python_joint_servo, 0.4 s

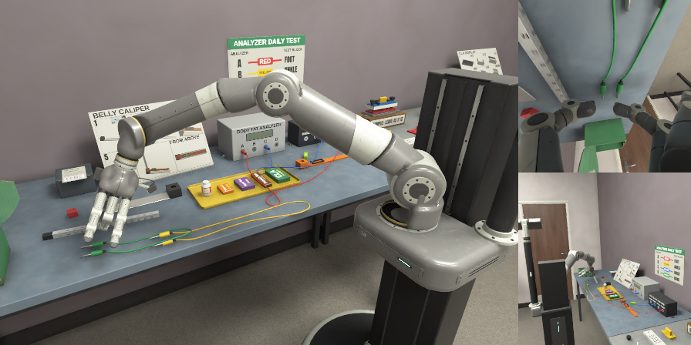R joints 43 54 6 59 6 57 -146, 743 -444 67, 48 5 -88, 15 98 14, 26, tips 0 -26 158, 30 125 157, 0 24 160, -30 124 157. Torso joints 664. Base. Camera 744 457 604, -44 -79 -43, -87 49 -1
arm.servo_j([0.742, 0.946, 0.096, 1.022, 0.110, 0.990, -2.545])
arm.gripper.move(0.026)
arm.move_thumb(0.000, -0.026, 0.158)
arm.move_index(0.030, 0.125, 0.157)
arm.move_middle(0.000, 0.024, 0.160)
arm.move_ring(-0.030, 0.124, 0.157)
torso.move(0.664)
base.move(0.000, 0.000, 0.000)

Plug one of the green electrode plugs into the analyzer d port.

arm.servo_j([0.742, 0.951, 0.098, 1.023, 0.112, 0.980, -2.545])
arm.move_index(0.030, 0.124, 0.157)
arm.move_ring(-0.030, 0.125, 0.157)
